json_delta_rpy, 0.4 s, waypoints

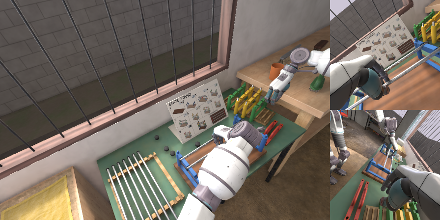R 590 -418 213, 1 0 -100, 8 100 0, 19, tips 22 38 153, 34 77 155, 9 78 155. L 568 0 150, 3 1 -100, -100 2 -3, 8, tips 21 -43 153, 33 -72 155, 9 -71 155. Base. Camera 211 444 918, 68 -30 -67, -51 -85 -13

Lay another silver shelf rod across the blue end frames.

{"right": {"position": {"x": 17.2, "y": -1.0, "z": -1.8}, "rotation": {"roll": 0.0, "pitch": 0.0, "yaw": -1.5}, "thumb": {"thumb_x": 0.2, "thumb_y": 0.4, "thumb_z": -0.7}, "index": {"index_x": 0.0, "index_y": 0.4, "index_z": -0.4}, "middle": {"middle_x": 0.0, "middle_y": -0.1, "middle_z": 0.0}}, "left": {"position": {"x": 0.1, "y": 0.1, "z": -1.9}, "rotation": {"roll": -0.1, "pitch": -0.1, "yaw": 0.1}, "grip": 0.00, "thumb": {"thumb_x": 0.0, "thumb_y": -2.5, "thumb_z": -1.0}, "index": {"index_x": 0.0, "index_y": 2.0, "index_z": -0.5}, "middle": {"middle_x": 0.0, "middle_y": 2.0, "middle_z": -0.5}}, "base": {"forward": 0.0, "left": 0.1, "turn_left": 0.0}}
